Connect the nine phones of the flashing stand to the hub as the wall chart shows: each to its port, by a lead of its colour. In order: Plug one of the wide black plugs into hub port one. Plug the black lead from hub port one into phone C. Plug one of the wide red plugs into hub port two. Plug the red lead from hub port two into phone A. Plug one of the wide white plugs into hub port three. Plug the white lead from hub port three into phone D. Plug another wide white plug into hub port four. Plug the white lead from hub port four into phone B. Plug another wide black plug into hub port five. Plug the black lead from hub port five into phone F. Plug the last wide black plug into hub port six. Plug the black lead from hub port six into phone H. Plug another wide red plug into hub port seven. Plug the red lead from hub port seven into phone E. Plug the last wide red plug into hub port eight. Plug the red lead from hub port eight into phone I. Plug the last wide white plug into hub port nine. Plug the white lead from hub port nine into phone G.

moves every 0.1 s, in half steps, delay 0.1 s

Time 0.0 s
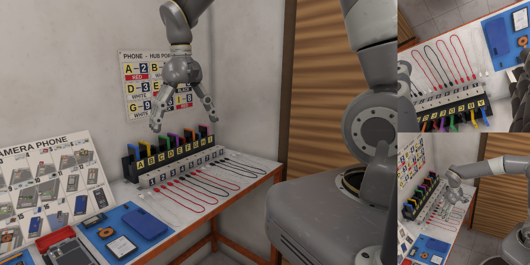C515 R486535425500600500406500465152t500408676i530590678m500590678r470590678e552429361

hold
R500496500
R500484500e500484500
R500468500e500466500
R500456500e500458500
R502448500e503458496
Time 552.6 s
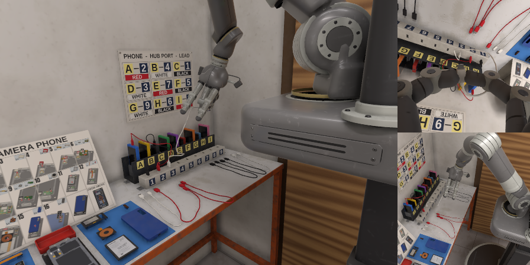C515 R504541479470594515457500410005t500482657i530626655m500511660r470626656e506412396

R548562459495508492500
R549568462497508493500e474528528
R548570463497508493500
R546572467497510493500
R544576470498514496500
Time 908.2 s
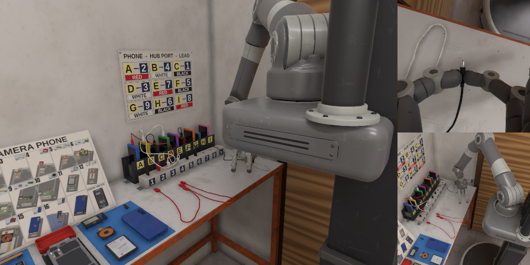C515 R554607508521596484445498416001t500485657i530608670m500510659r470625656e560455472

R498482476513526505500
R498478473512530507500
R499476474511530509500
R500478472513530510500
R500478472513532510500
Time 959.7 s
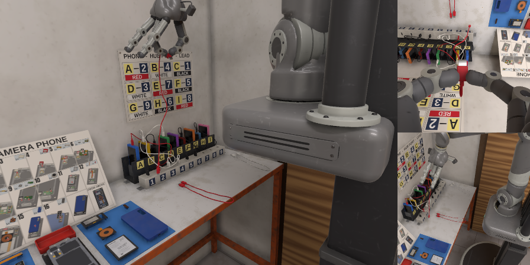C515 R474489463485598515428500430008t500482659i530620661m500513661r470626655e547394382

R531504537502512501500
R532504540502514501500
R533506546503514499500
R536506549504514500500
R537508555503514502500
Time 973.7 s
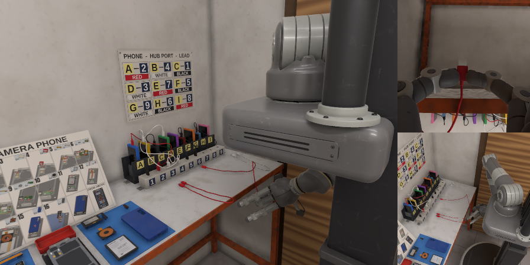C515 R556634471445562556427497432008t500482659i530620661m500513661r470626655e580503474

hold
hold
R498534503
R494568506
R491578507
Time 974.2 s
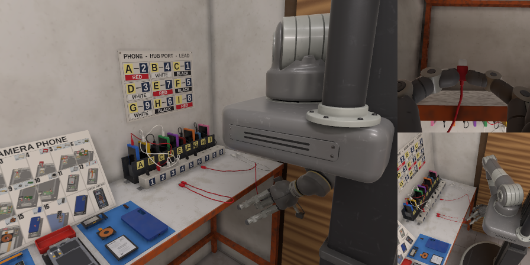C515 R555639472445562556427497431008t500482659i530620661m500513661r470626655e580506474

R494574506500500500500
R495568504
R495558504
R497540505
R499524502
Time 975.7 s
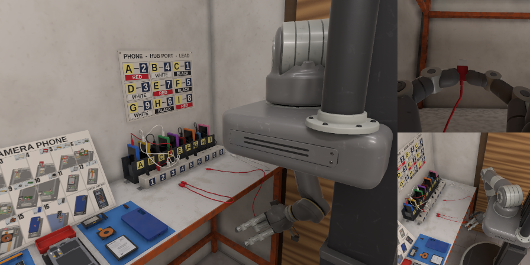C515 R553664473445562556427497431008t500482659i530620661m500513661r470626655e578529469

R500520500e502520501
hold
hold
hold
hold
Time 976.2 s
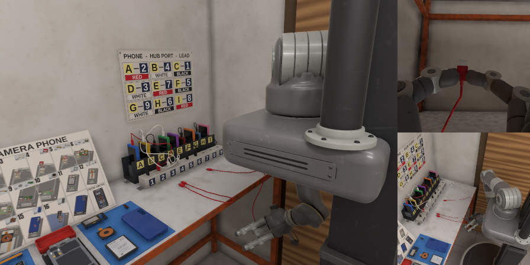C515 R553668473445562556427497431008t500482659i530620661m500513661r470626655e579534469

hold
hold
hold
hold
hold
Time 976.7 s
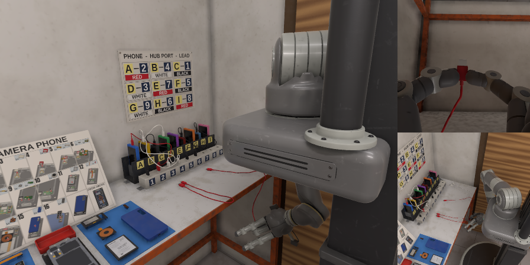C515 R553668473445562556427497431008t500482659i530620661m500513661r470626655e579534469

hold
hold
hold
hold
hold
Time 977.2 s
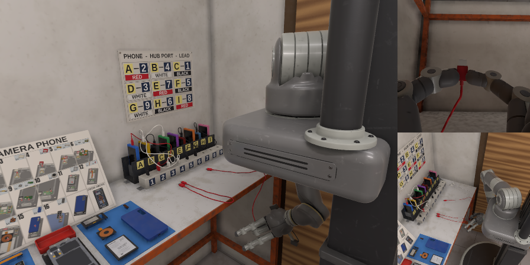C515 R553668473445562556427497431008t500482659i530620661m500513661r470626655e579534469

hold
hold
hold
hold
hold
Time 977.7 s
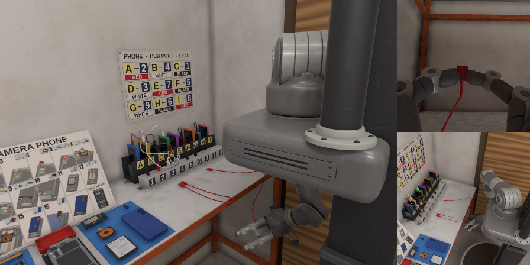C515 R553668473445562556427497431008t500482659i530620661m500513661r470626655e579534469

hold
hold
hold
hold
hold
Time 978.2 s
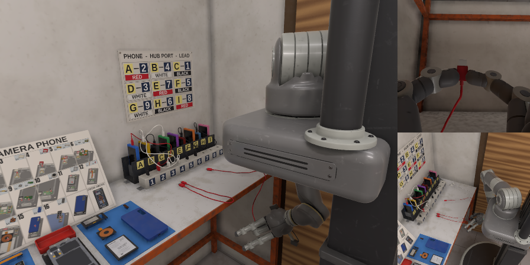C515 R553668473445562556427497431008t500482659i530620661m500513661r470626655e579534469

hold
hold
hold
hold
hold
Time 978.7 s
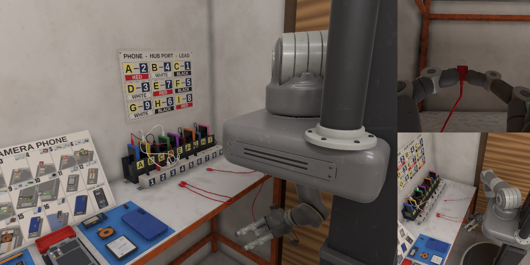C515 R553668473445562556427497431008t500482659i530620661m500513661r470626655e579534469

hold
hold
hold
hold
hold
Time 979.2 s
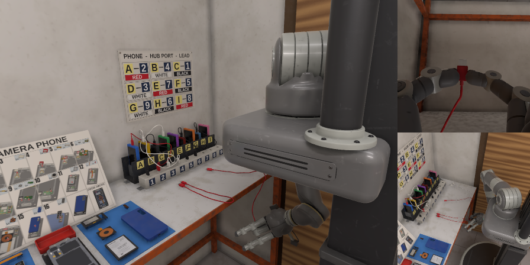C515 R553668473445562556427497431008t500482659i530620661m500513661r470626655e579534469

R508502507
R515504514
R523504523
R531506530
R533506534
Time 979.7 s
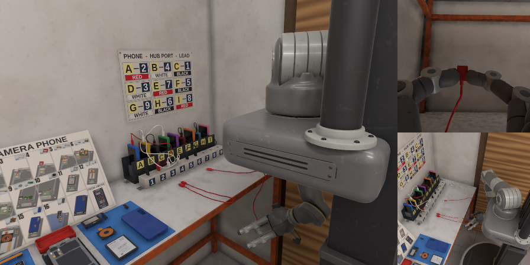C515 R558669478445562556427497431008t500482659i530620661m500513661r470626655e579534469

R533508534
R535508535
R533506531
R527504525501500498500
R519504519
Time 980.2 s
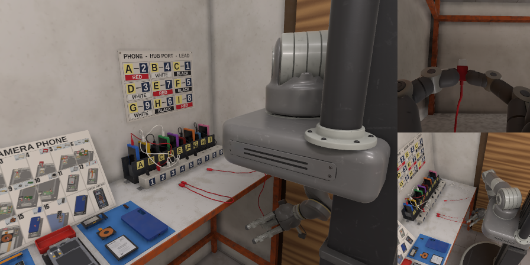C515 R567671487444561556428497431008t500482659i530620661m500513661r470626655e581535468

hold
hold
hold
hold
hold
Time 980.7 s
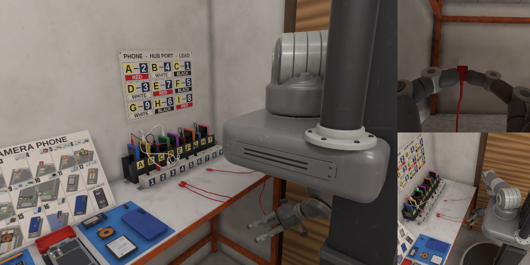C515 R568671488445562556428498431008t500482659i530620661m500513661r470626655e582535467

R502500501t500514492i500505496m500478486
Rt500507496i500502498m500489494
R500500500t500499500i500501500m500499500
Rt500498500i500499501m500502500
Rt500497500m500503500
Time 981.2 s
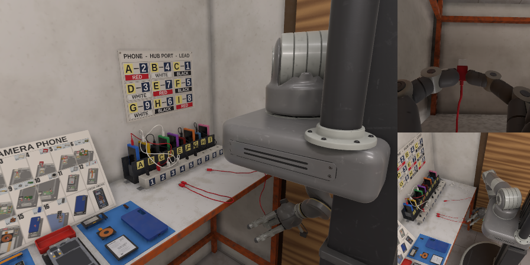C515 R569671488445562556427498431008t500481659i530620661m500513661r470626655e582535467

Rt500495500m500505500
Rt500489500i500502498m500512500r500499501
Ri500503497m500512499
Rt500493500i500504497
Rt500497499i500505496r500499501
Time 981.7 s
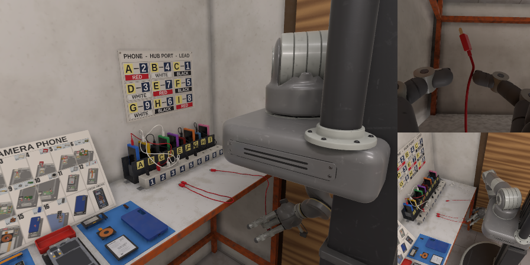C515 R568671488445562556427498431029t500472659i530620661m500524660r470626656e582535467

hold
hold
hold
Ri500502498
hold
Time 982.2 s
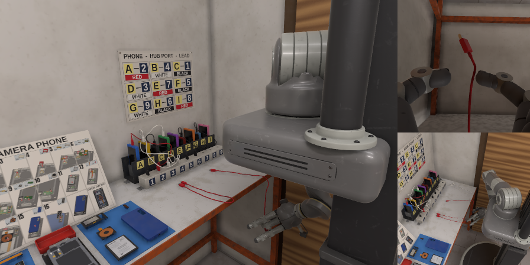C515 R568671488445562556427498431033t500470658i530623659m500527660r470625657e582535467

hold
hold
Rt500501500
hold
hold
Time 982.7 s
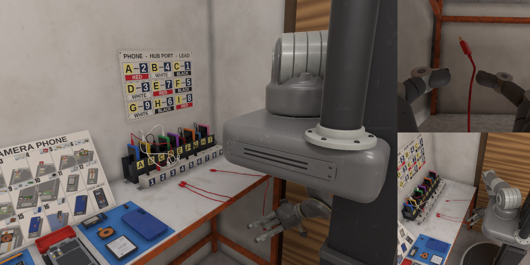C515 R568671488445562556427498431033t500470658i530623659m500527660r470625657e582535467

hold
hold
hold
hold
hold
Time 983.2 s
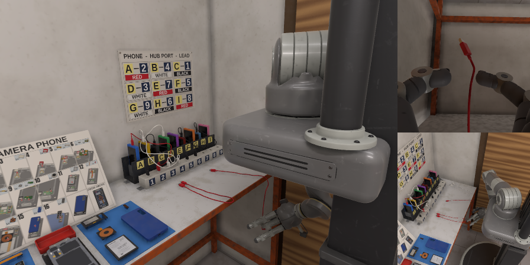C515 R568671488445562556427498431033t500471658i530623659m500527660r470625657e582535467

hold
hold
hold
hold
hold
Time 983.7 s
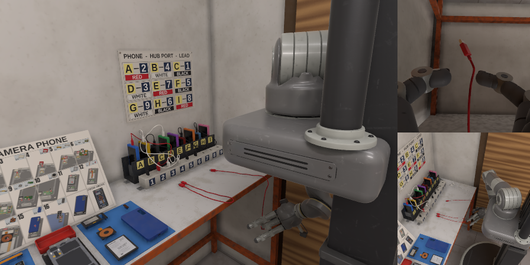C515 R568671488445562556427498431033t500471658i530623659m500527660r470625657e582535467

hold
hold
R506500494t500501500i500502498m500498500r500499501
R509500489498502499500t500505498i500499500m500492497r500495504
R509498485497508498500t500502500i500502498m500497499r500499501
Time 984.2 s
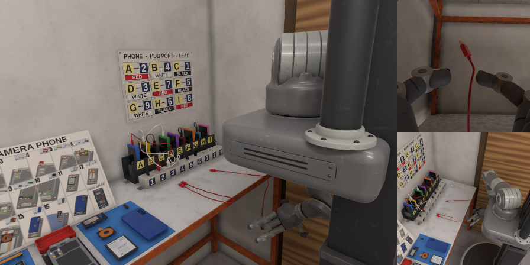C515 R569672488445562556427498431032t500471658i530622659m500526660r470625657e582535467

R507496485493514496500t500506498i500500499m500491496r500495504
R499496486491522492500t500500501i500505495m500500501r500502498
R493496489490526489500t500503499i500502498m500494499r500497503
R490496489490530489500t500499501i500508493m500505503r500504497
R490498489489530491500m500504502
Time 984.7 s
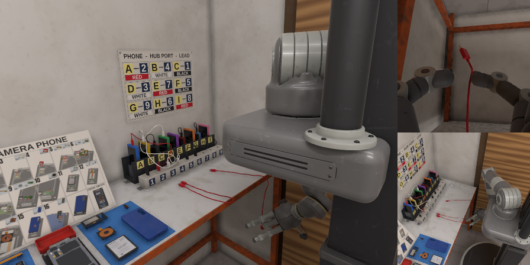C515 R570671484460569560416498447021t500475657i530618663m500519658r470622659e581530470

R492498493491522492500i500505496
R494498494494516494500i500502498
hold
hold
R499498502500500500500
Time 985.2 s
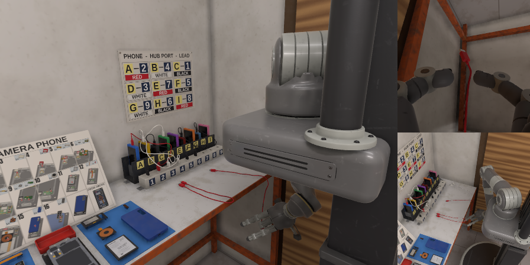C515 R569670482474574561408500461026t500474657i530624657m500524660r470625657e578526472

hold
R500500500
Re516500496
Re530496492
Re537494489
